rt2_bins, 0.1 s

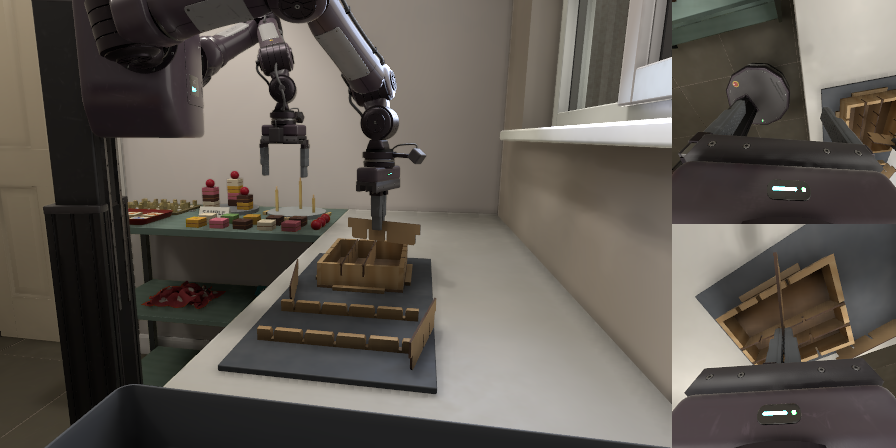R 522 -121 120, 0 0 -100, -62 -79 0, 2. L 321 151 210, -1 0 -100, 84 -54 0, 110. Base. Camera 345 -1030 301, 9 98 -19, 100 -9 0

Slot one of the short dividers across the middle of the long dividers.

0 122 134 124 128 128 148 255 128 128 128 128 128 128 0 128 128 128
